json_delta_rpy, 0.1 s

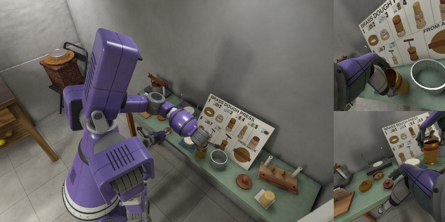R 346 150 917, 32 71 -63, 91 -41 0, 90, tips 15 -6 124, 24 99 125, 6 100 125, -10 40 66. L 492 -95 954, 0 0 -100, -77 -63 0, 58, tips 15 -10 125, 24 -83 126, 6 -83 126, -10 -40 66. Base. Camera -5 -516 1854, 38 60 -71, 84 -54 -1

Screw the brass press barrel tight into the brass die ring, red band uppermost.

{"left": {"grip": 0.42, "thumb": {"thumb_x": 0.5, "thumb_y": -8.9, "thumb_z": -1.0}, "index": {"index_x": -0.5, "index_y": 4.0, "index_z": -0.1}, "middle": {"middle_x": 0.0, "middle_y": 4.5, "middle_z": -0.6}, "ring": {"ring_x": 0.0, "ring_y": 0.3, "ring_z": -2.3}}}
